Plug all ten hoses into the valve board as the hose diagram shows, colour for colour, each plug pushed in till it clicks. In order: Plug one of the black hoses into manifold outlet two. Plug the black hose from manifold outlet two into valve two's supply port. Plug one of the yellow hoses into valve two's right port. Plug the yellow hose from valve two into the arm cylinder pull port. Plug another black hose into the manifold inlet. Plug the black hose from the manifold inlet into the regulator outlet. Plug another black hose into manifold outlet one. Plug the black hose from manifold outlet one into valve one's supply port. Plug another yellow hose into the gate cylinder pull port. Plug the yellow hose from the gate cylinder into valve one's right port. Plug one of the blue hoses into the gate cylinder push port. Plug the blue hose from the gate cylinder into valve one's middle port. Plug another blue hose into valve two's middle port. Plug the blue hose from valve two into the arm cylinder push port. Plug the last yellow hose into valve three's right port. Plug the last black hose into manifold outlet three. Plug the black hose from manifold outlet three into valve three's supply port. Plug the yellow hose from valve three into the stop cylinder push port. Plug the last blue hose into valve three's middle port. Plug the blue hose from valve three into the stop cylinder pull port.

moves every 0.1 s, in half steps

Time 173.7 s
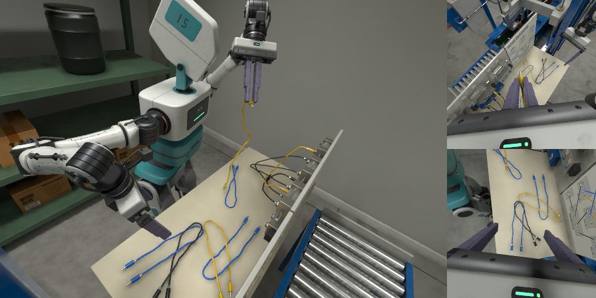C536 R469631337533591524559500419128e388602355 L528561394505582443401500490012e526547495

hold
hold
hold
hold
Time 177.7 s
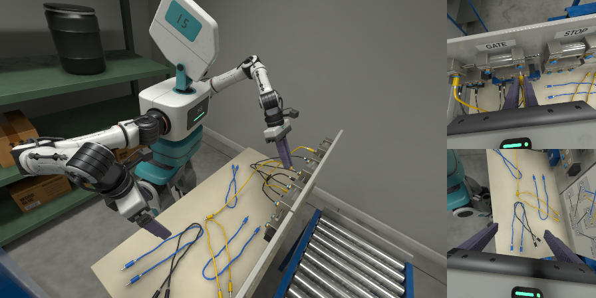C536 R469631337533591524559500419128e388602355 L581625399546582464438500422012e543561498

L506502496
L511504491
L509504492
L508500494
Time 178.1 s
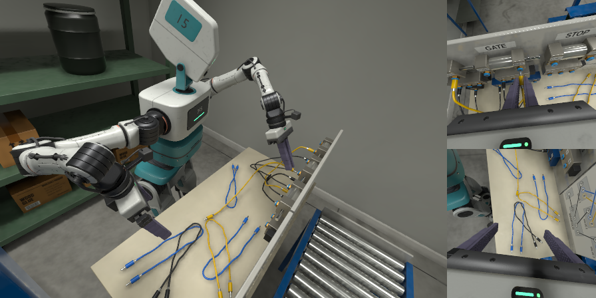C536 R469631337533591524559500419128e388602355 L583625398545582464438500422012e544563497

L508498494
L511498491
L512500489
L514500488
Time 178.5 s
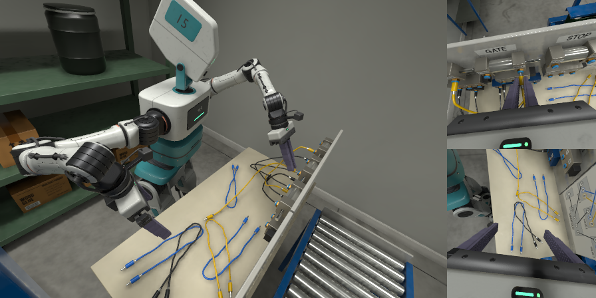C536 R469631338533591524559500419128e388602355 L585625397545582465438501422012e544564495

L514500490
hold
hold
L514500490
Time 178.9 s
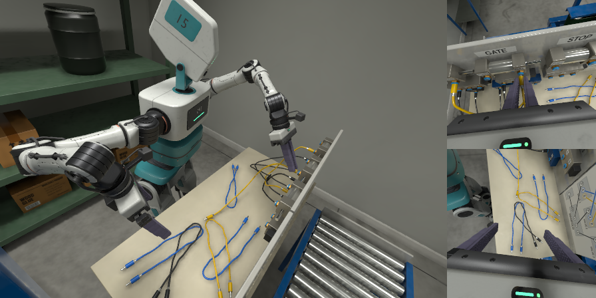C536 R469631338533591524559500419128e388602355 L585625396545582465438501422012e544565494

L519500485e498504487
L523502482495500496500
L523502480492500491500
L519502487492500491500
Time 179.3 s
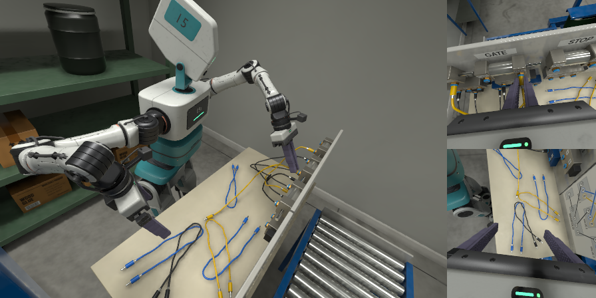C536 R469631338533591523559499419128e388602356 L587625395546582465438501422012e544565492

L519502485
L519500485501500503500
L519498485506500508500
L514498490
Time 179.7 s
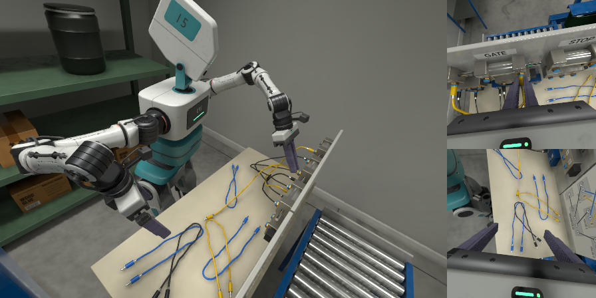C536 R469631338533591523559499419128e388602356 L587625395542585468438501422012e544567490

L511498493494500494500
hold
L511498493
hold
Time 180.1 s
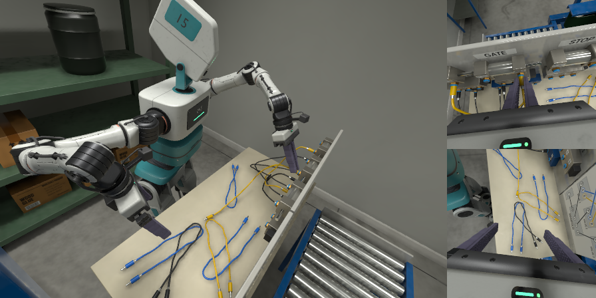C536 R469631338533591524559500419128e388602355 L587625395543584467438500421012e544566491

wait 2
L505498497
L500498500497500497515
L499498502
hold
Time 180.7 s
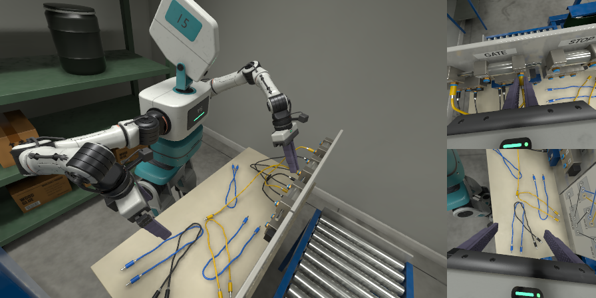C536 R469631337533591524559500419128e388602355 L587625395544583466438500422012e544566492

hold
hold
hold
L500500500
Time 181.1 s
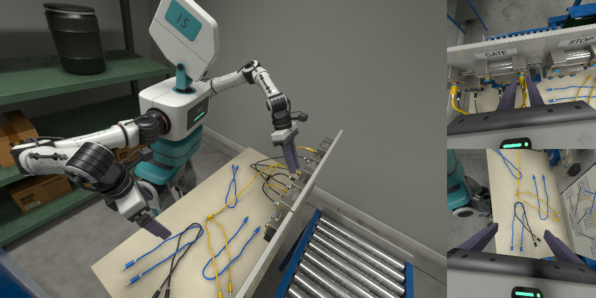C536 R469631337533591524559500419128e388602356 L587625395544583465438500421027e544565493

L497492503
L489482507
L476464515500502500500e488474519
L461450523500506500500e485464533
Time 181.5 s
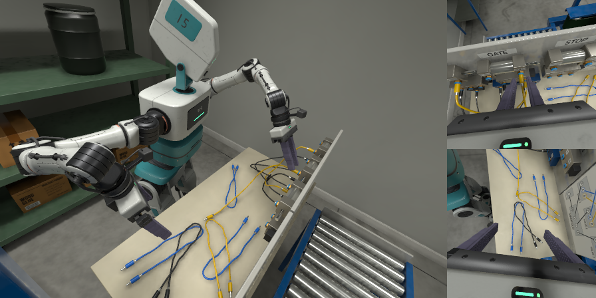C536 R469632337533591524559500419128e388602355 L584621397544583465438500422027e543562495

L441460527500516500500e491464548
L421484525500528500507
L414514514502540501500
L413536502502550501500
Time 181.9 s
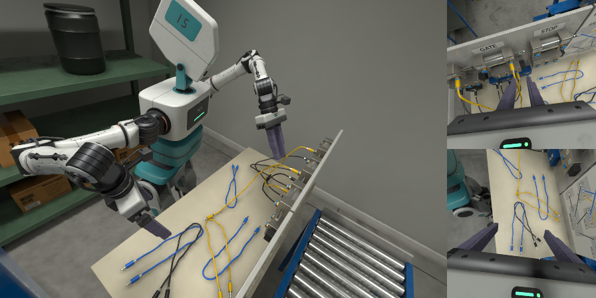C536 R469631338533591524559500419128e388602355 L568617402537582457423501436034e543557506

L420552487501558503500
L428556477501560503500e536544507
L433560472502560501500e533550494
L432560470500562500500e536558486
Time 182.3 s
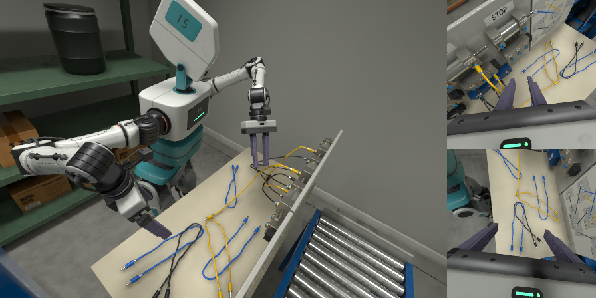C536 R469631338533591524559500419128e388602355 L552629398514583446403501475034e550566508

L431562472499562502500e534566479
L433564472499560502500
L435566475500560500500
L435566475500560500500
